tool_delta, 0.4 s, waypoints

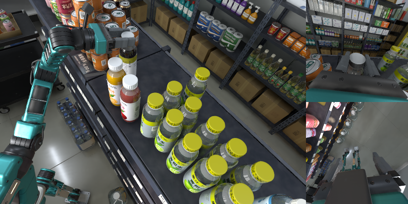R -88 745 -223, 0 100 0, -15 0 -99, 94. L -43 383 530, 88 17 44, 45 0 -90, 43. Camera 1980, 9 82 57, 99 -11 0

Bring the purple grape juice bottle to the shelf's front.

R499500500500500500500 L489503430500500500490
